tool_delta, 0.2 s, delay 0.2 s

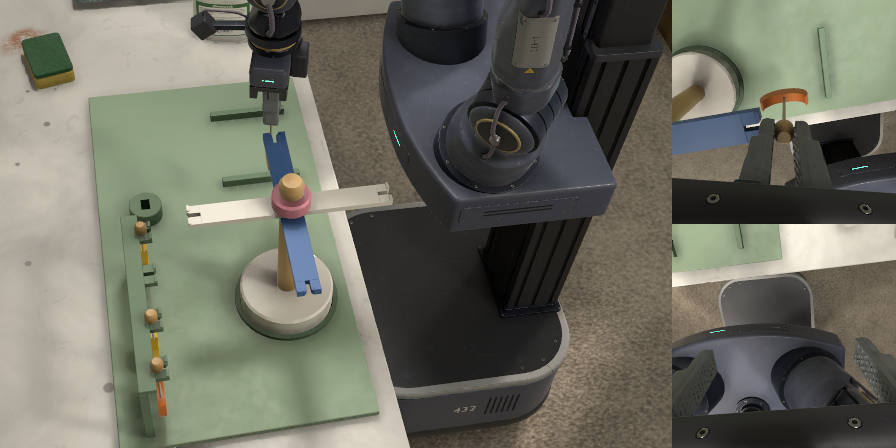R 64 885 1269, 0 100 0, -18 0 98, 110. L -21 977 958, 1 100 0, 7 0 100, 15. Camera 1216, 5 78 62, 100 -7 0

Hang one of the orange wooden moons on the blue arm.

R500500500500500500500 L497488503499500498485
